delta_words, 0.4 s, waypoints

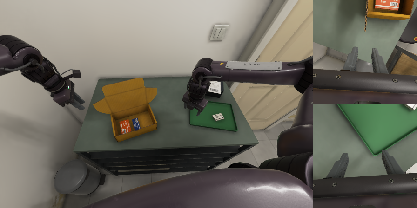R 197 566 396, 11 99 13, 77 0 -64, 68. L -348 461 353, 19 98 7, 34 0 -94, 28. Base. Head -16 52. Camera 669, 0 79 61, 100 0 0

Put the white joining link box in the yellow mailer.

R right 148 down 14 away 2 cw 28 L right 0 B500500500
